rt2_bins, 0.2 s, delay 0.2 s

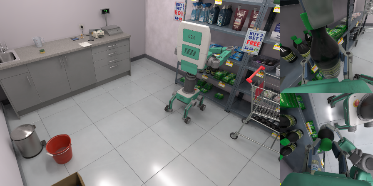R 363 31 728, -1 1 -100, -88 47 1, 33. L 373 24 641, 63 -74 -22, -76 -65 0, 59. Base. Camera -2103 -1137 1955, 56 60 -57, 73 -69 0

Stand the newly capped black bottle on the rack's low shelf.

0 128 128 124 128 128 128 254 128 128 128 128 128 128 144 128 128 128
